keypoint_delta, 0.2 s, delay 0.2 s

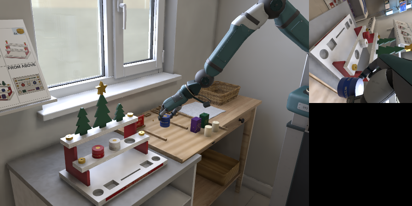R 63 463 1073, -28 85 45, -85 0 -52, 25, tips 15 19 124, 16 72 125, 6 45 63. Base. Camera 1439, 1 35 94, 100 -3 0

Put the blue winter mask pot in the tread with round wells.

R499501499487499492513500508t501514497i501487497m500500500 B598500500
